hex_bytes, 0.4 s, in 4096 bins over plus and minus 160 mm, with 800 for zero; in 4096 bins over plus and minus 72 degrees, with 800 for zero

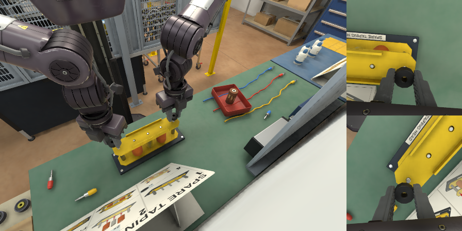R -175 438 247, -1 100 0, 97 1 -26, 27. L 14 449 363, 0 100 1, 84 0 54, 27. Base. Camera 581, 2 78 63, 100 -3 0

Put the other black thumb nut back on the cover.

81083D8AC7FA8077DDDD88087FB8118007FE7F0DDA800800800
